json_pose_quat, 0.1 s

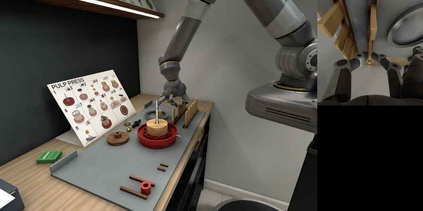R 526 111 95, 23 -48 -85, 91 42 0, 3, tips 0 -16 175, 30 118 162, 0 11 177, -30 117 163. Base. Camera -89 778 429, 71 -61 -35, -65 -76 -2
{"arm": {"position": [0.526, 0.111, 0.095], "rotation": [0.234, 0.516, 0.811, -0.147], "gripper": 0.003, "thumb": [0.000, -0.016, 0.175], "index": [0.030, 0.118, 0.162], "middle": [0.000, 0.011, 0.177], "ring": [-0.030, 0.117, 0.163]}, "base": [0.000, 0.000, 0.000]}

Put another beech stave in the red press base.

{"arm": {"position": [0.526, 0.112, 0.113], "gripper": 0.000, "thumb": [0.000, -0.003, 0.169], "index": [0.030, 0.110, 0.169], "middle": [0.000, -0.009, 0.168], "ring": [-0.030, 0.109, 0.168]}}
